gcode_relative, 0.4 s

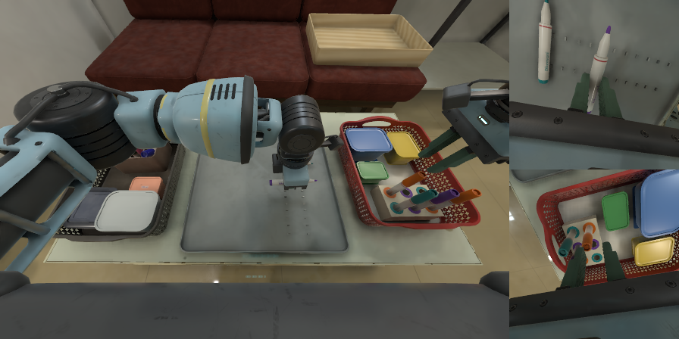R 496 -356 184, 0 1 -100, 100 1 0, 26. L 510 -95 60, 2 -11 -99, -100 0 -1, 15. Base. Head 0 60. Camera 309 -1 469, 50 0 -87, 0 -100 0

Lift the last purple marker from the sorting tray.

T1 G91 G1 X80.1 Y48.1 Z-18.4 A-0.4 B0.4 C-0.1 S35.6
T2 G91 G1 X-11.6 Y89.7 Z51.3 A-17.9 B0.3 C0.1 S0.0
